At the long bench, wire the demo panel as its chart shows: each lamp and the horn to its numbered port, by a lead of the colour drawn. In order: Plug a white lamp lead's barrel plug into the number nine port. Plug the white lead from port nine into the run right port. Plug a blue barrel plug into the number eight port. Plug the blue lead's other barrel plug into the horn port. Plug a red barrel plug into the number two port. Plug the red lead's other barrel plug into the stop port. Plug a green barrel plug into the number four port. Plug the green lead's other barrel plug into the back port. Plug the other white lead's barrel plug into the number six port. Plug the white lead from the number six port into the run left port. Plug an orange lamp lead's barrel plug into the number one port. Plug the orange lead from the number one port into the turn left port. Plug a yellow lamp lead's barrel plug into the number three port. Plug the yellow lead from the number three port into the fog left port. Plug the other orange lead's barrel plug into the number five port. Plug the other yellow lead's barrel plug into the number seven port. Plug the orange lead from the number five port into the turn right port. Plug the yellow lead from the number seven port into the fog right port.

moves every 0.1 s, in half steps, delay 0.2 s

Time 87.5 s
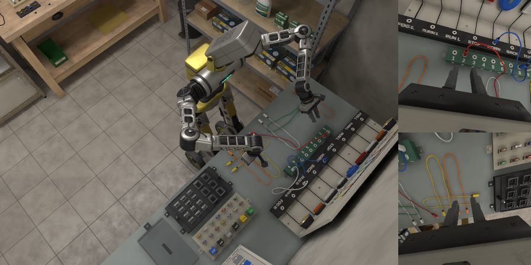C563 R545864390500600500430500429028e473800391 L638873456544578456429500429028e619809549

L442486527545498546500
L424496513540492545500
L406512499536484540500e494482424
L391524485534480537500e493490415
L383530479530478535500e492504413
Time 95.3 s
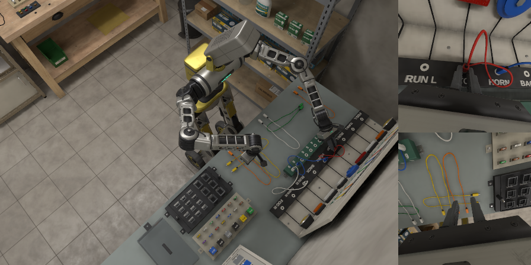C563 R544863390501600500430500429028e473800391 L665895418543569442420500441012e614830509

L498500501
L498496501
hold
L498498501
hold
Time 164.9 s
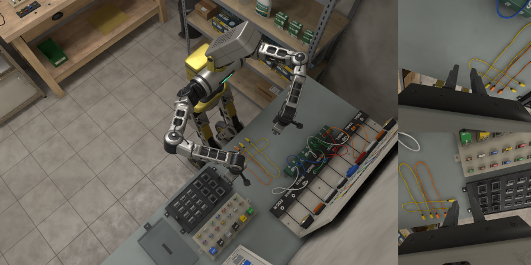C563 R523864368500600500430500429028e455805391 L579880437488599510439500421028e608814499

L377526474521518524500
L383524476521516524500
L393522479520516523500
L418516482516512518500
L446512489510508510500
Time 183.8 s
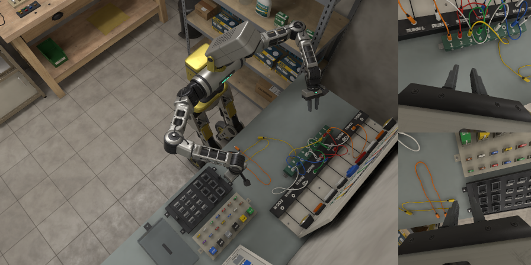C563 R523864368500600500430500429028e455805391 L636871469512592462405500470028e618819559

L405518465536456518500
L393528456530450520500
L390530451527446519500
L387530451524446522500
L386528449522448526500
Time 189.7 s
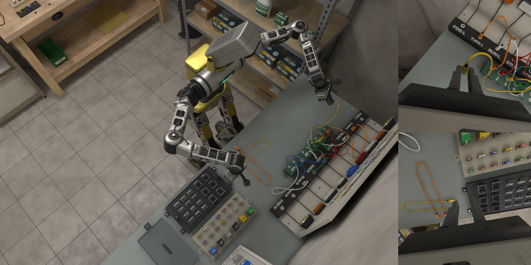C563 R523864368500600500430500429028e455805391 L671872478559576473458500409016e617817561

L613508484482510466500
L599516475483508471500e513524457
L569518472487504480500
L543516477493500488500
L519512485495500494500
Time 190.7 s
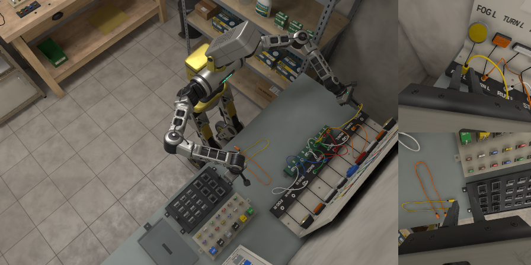C563 R523864368500600500430500429028e455805391 L701876472576549457451500413016e620825551

L537518479
L549530472
L553538470
L537546479499498498500
L517550489
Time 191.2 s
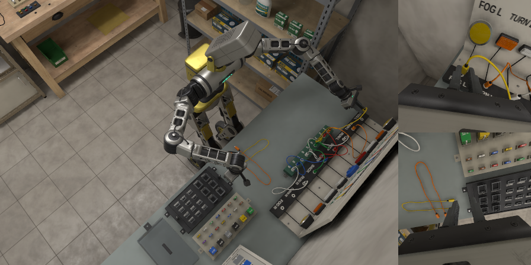C563 R523864368500600500430500429028e455805391 L711881467576549457450500413016e621829537

L506546498
L502534499
L500524500
L500520500
L498528501
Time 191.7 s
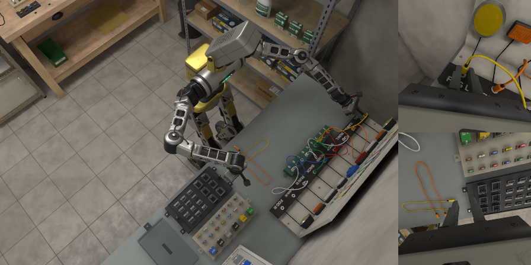C563 R523864368500600500430500429028e455805391 L713892465576548457451500413016e619837530

L498538501
L498544501
L496550501
hold
L495544504
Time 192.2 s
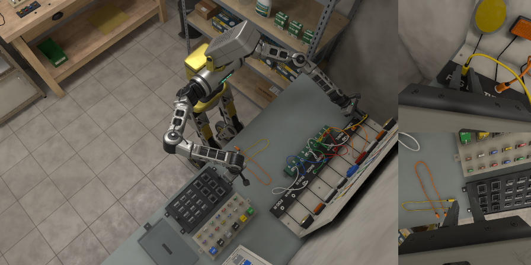C563 R523864369501600500430500429028e455804391 L714894465578545456451499413016e617842527

hold
hold
L497520502
L498500501e509464506
L498496501e507468502
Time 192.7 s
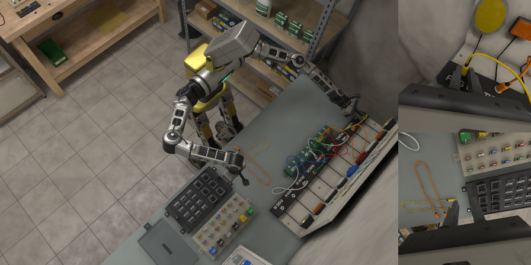C563 R523864368500600500430500429028e455805391 L714894465577546456451500413016e618842527

Le502488499
hold
hold
L498496501500500500510
L498496501500500500508
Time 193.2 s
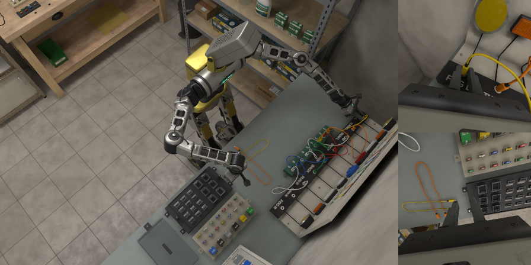C563 R524864368500600500430500429028e455805391 L714894465576548457451500413016e619838527

hold
hold
hold
hold
R502508516504500505500 L494498505501500502500
R506516538510502510500 L484492509
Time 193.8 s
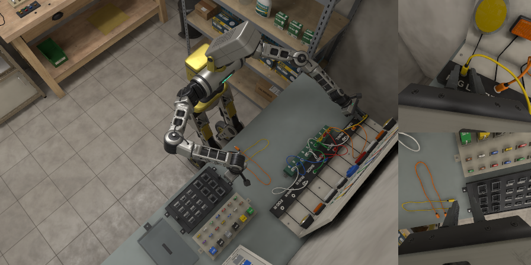C563 R523864368500600500430500429028e455805391 L714893465576548457451500413024e619838528

R511528570518502517500 L467478520
R515540595523504523500 L447466530
R517546611526504528500 L431452538
R517546615530504530500 L420446544500500500504
R517548615533506530500e577516499 L424446543504500509500
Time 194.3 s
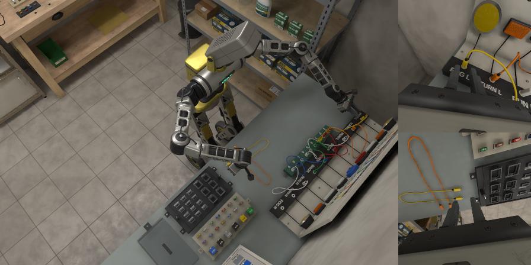C563 R527872388483597517428500431028e466806389 L703887471576549458451500413024e620833548

R516546613533506530500 L434452538511500521500
R516542603532504528500 L447460530518500534500
R515540592532504528500 L457468523524500542500e498470507
R513532573528504524500 L463470518526500548500e501474489
R509524554521502517500 L463470518527502552500e507468470
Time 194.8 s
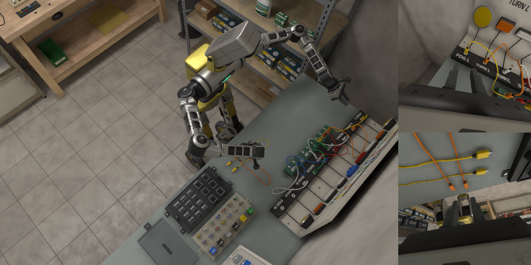C563 R531884417460580545425499434028e486814390 L687874481564568465452501412028e617823562

R504512532512502509500 L467470513524502547500
R503506513 L474476509518502534500
L486486505510500520500
R500500500500500500500
L500500500501500502500
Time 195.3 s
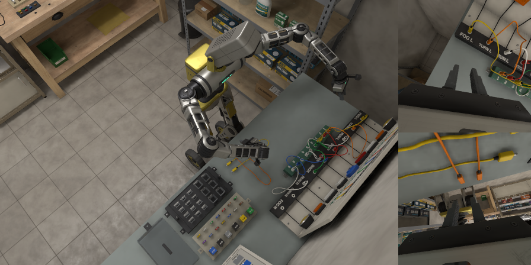C563 R533888425454571554424500435028e492819391 L679867484536591480451500413028e619817555

hold
hold
R499516498500494500500
R497532500500490500500
R497548502500486500500
R497554502500484500500
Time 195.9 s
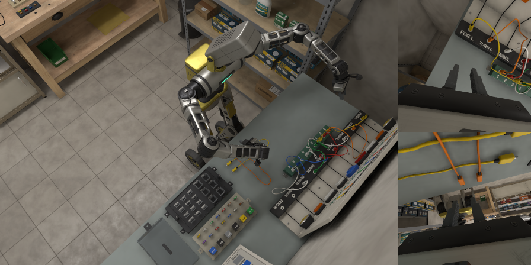C563 R532891425452571552427500432028e494821392 L679867484535591480451500413028e619817555

R498546501
R500534500
R500524500
R500518500
hold
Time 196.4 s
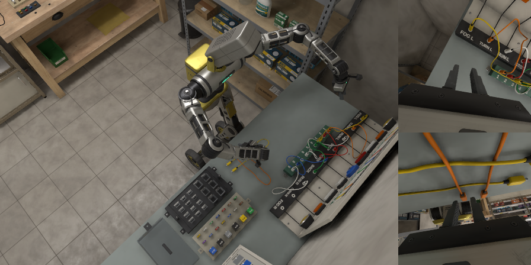C563 R532902425448570549431500427028e498827393 L679867484535591480451500413028e619817555

hold
R500500500
R500500500500498500472
hold
R500500500500500500500
hold
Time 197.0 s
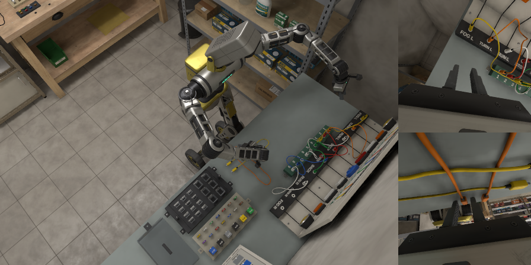C563 R532903425448570548432500427011e498828393 L679867484535591480451500413028e619817555

hold
hold
R502482499495500494500
R503460498486500485500
R505426496478500474500e457420487
R506396495471500469500
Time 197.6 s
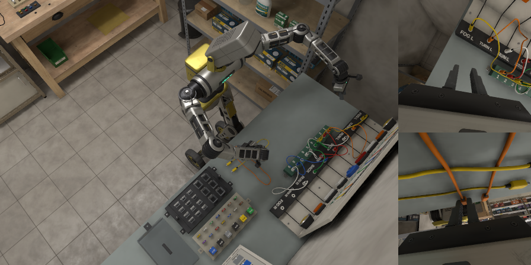C563 R532902425449572547432500427012e497827393 L680867484535591480451500413028e619817555

R509372496468502464500
R511362494466502463500
R511358494466502463500
R509356496466502466500
R508356494467502467500e443424531
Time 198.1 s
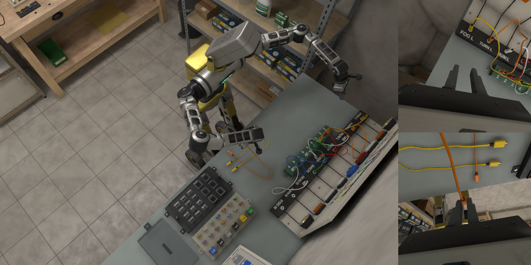C563 R534869423478595522431500428012e477798393 L679867484535591480451500413028e619817555

R508354494470502470500e451430535
R509354496474500472500e461440538
R508354497477500477500e471448537
R506352498480502480500e479450539
R506352498480502480500e489450541
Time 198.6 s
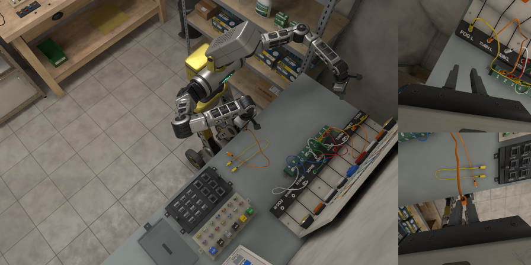C563 R537830422507600493430500428012e465780402 L679867484535591480451500413028e619817555

R506352498481500482500e494452545
R506354498481500482500
R506366498484502482500
R506390498485502484500
R503450498
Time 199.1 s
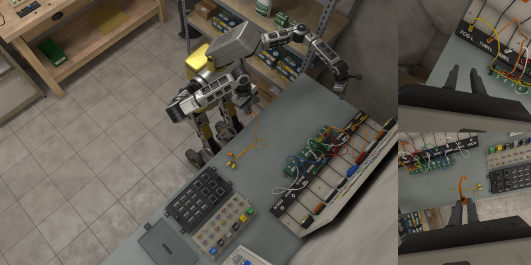C563 R538790422524594476429500429012e464768414 L679867484535591480451500413028e619817555

R502516499498500501500
R503578498507500510500
R502616499513500513500e492532463
R502636496514500512500e492538460
R505640494513500510500e500540460
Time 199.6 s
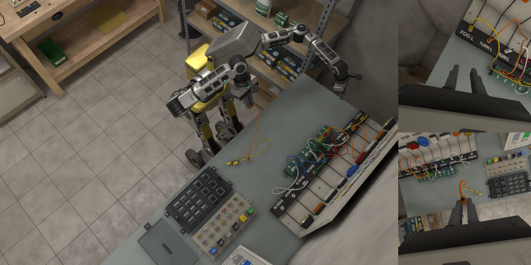C563 R539790422525593474429499430012e463770411 L679867484535591480451500413028e619817555

R511644489511500511500e511544459
R515644486511500511500e518544461
R515646486510498510500e522546463
R515644486509498508500e529548465
R513644485509500508500e536552468
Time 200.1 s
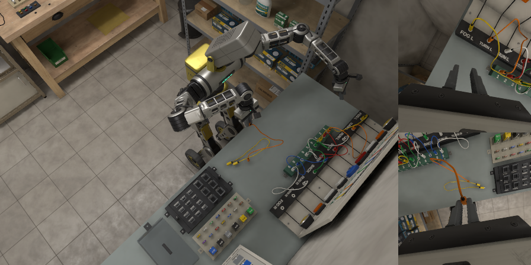C563 R541829419515598485429500430012e466781401 L679867484535591480451500413028e619816555

R516642485509500508500e541552471
R527630489506498505500e550548480
R542610493501494502500
R572574503494490492500
R600538512487486483500 L500500500
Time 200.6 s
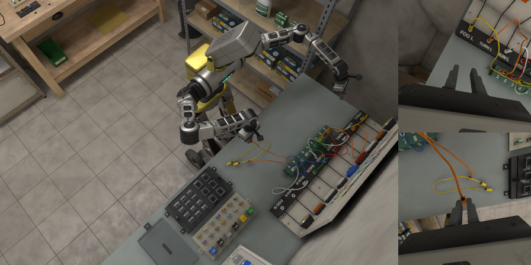C563 R547866416508599492430500429012e479795394 L679867484536591480451500413028e619817555

R622510518480482477500
R633496522479480473500
R638490525480480470500e586500543
R638488525481480469500e581504546
R638486525481480469500
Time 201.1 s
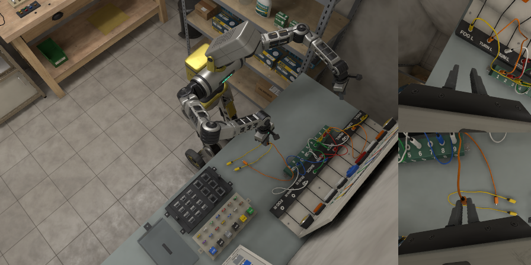C563 R576874419526595481442500419012e502798401 L679867484536591480451500413028e619816555

R637490524483480468500
R628498516482482466500
R612508508484486467500
R583512500487492473500
R552512493490496480500
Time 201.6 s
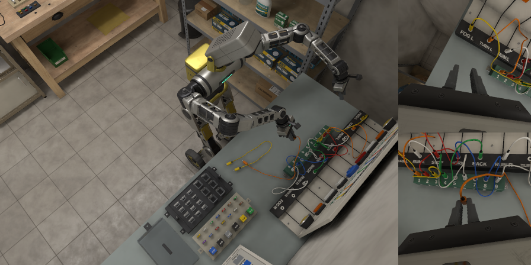C563 R607873425551582474455500411012e518803411 L679867484536591480451500413028e619817555

R525506493
R508500497499500496500
hold
hold
hold
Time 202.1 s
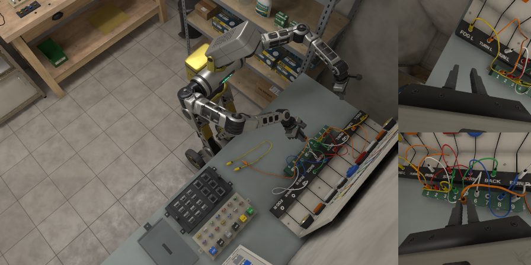C563 R620876424564572471459500409012e523809414 L679867484535591480451500413028e619817555

hold
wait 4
R521508491
R542516483e525524523
R554528479
R555536476499500498500
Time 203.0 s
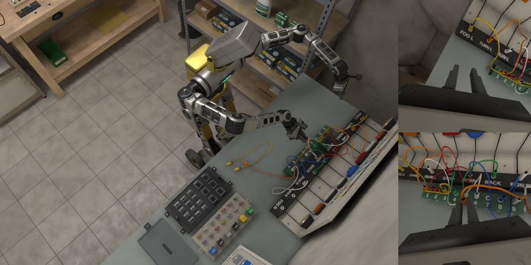C563 R624878422564572471459500409012e526812416 L679867484536591480451500413028e619817555

R538548481
R518554491
R506546498
R503534500
R500524500
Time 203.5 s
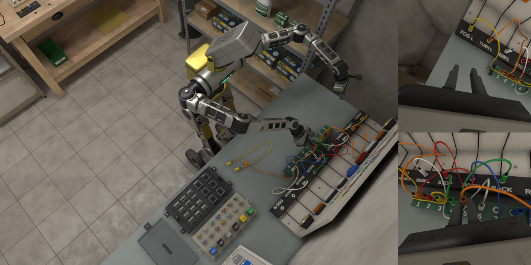C563 R633890418564571471459500409012e531824422 L679867484535591480451500413028e619817555

R500522500
R500526500e501528502
R501536502e498536501
R501542502e502532506
R501544502
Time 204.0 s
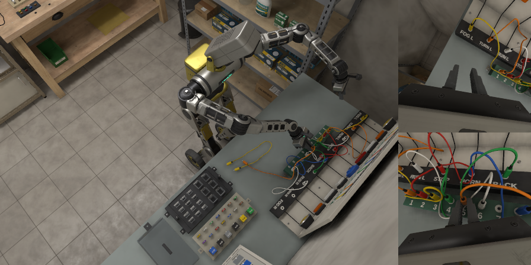C563 R633894418565570470459499409012e531829423 L679867485536591480451500413028e619816555

R501544502
hold
hold
hold
hold
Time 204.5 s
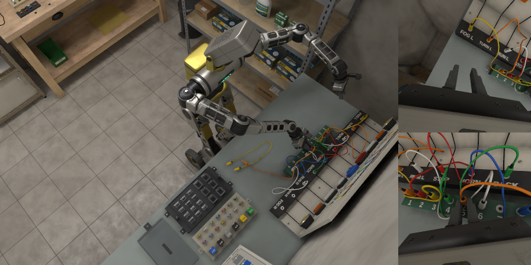C563 R633895418566568469459499409012e532830423 L679867485536591480451500413028e619816555

R498520501
R498500501
R498496501
hold
hold
hold
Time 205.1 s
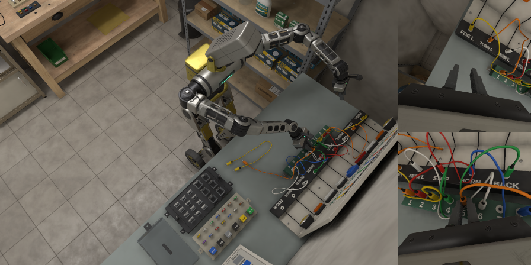C563 R633894418564571471459500409012e531829422 L680867484535591480451500413028e619817555

R500482503499500496500
R498468504497500492500
R486460508497500492500
R476472511498500494500
R479496509
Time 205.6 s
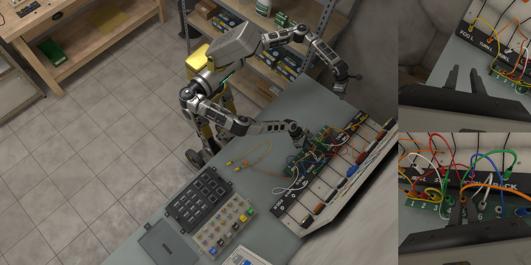C563 R632890418567568470459500409012e530825420 L679867484535591480451500413028e619816555

R486518505
R498526501
R512520496
R524512489
R530504487
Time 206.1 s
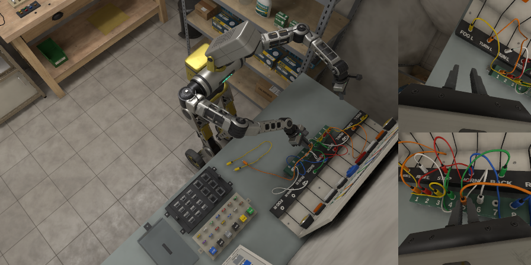C563 R629891420568567469459500409012e529826418 L679867484535591480451500413028e619816555

R521500491
hold
R498500501
R492502503
R494508502
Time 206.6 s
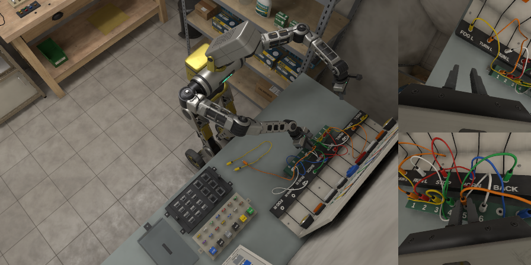C563 R634892418568567469459500409012e531829421 L679867484535591480451500413028e619816555

R497514500
R500528503
R501540502e506522511
R501546502e504524512
R501546502e504524512
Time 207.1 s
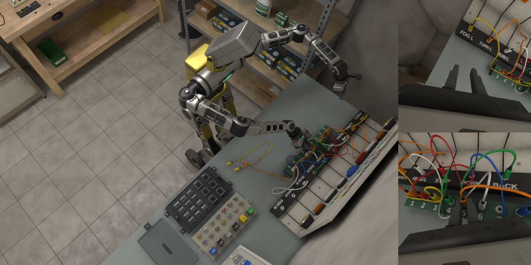C563 R633894418569566468458500409012e531830421 L679867485536591480451500413028e619816555

R501544502
hold
hold
hold
R500520503
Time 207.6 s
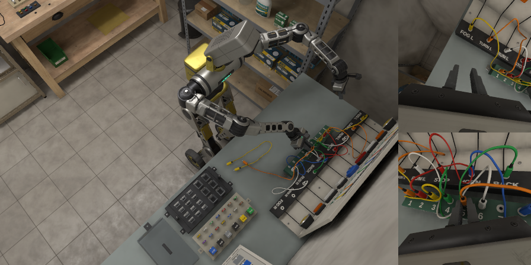C563 R633895418570564468458500409012e531831422 L679867485536591480451500413028e619816555

R498500501
R498496501
hold
hold
hold
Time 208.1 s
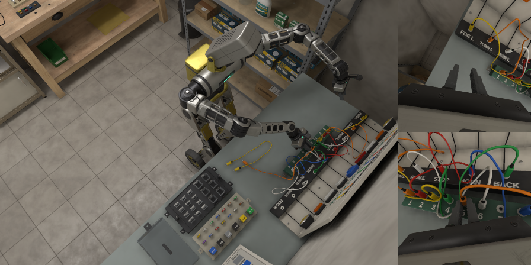C563 R633895418568567469459500409012e531829421 L680867484535591480451500413028e619817555

R498496501500500500510
hold
hold
hold
R500500500
